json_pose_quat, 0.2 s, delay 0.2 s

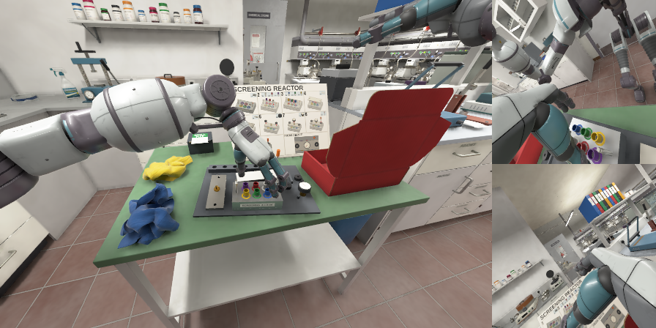R 651 -363 452, 78 57 -26, 62 -75 24, 119, tips 21 -14 152, 30 130 154, 6 130 155. L 632 -123 105, 8 -18 -98, 79 61 -4, 112, tips 21 8 153, 33 -124 155, 9 -125 155. Camera 265 -17 404, 83 -16 -54, -19 -98 0
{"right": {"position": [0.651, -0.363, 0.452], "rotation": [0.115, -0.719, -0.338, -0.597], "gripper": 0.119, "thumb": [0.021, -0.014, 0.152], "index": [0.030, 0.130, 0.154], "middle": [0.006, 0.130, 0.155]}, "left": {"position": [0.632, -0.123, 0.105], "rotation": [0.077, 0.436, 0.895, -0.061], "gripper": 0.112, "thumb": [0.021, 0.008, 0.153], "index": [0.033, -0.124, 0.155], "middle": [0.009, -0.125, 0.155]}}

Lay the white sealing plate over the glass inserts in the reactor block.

{"right": {"position": [0.650, -0.363, 0.452]}, "left": {"position": [0.646, -0.126, 0.117], "rotation": [0.074, 0.310, 0.946, -0.061], "gripper": 0.080, "thumb": [0.021, -0.010, 0.153], "index": [0.033, -0.107, 0.155], "middle": [0.009, -0.108, 0.154]}}
